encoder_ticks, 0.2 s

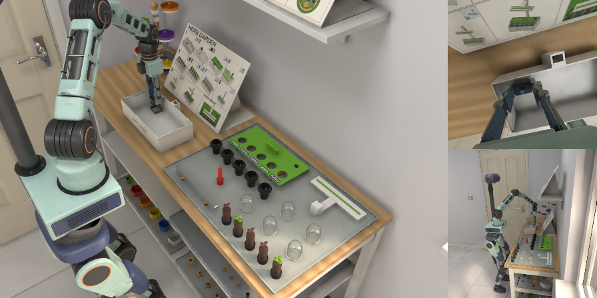R joints -48 46 -11 85 10 51 33, 463 367 75, -1 0 -100, 0 -100 0, 39. Torso joints 408. Base. Camera -151 -935 1058, 44 60 -67, 80 -60 0
1507,2566,1923,3014,2165,2628,2429,39,408,0,0,2048

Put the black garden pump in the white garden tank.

1508,2575,1924,3014,2166,2619,2428,34,408,0,0,2048
